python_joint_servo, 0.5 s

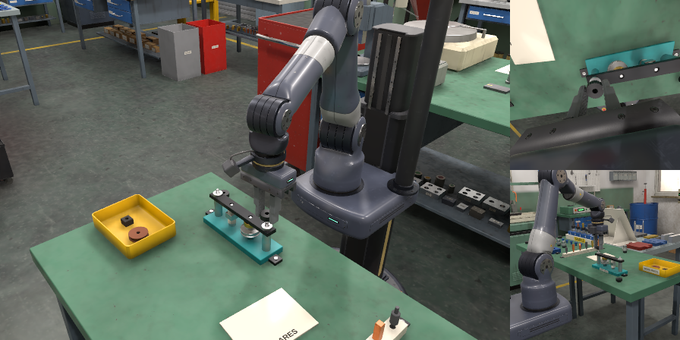R joints -17 25 83 0 71 -168, 479 129 933, 0 0 -100, 9 -100 0, 28. Torso joints 397. Base. Camera 999 660 1475, -58 -64 -51, -74 67 1
arm.servo_j([-0.296, 0.444, 1.456, 0.003, 1.240, -2.932])
arm.gripper.move(0.028)
torso.move(0.397)
base.move(0.000, 0.000, 0.000)

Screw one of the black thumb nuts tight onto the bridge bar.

arm.servo_j([-0.296, 0.455, 1.474, 0.003, 1.210, -2.930])
arm.gripper.move(0.000)
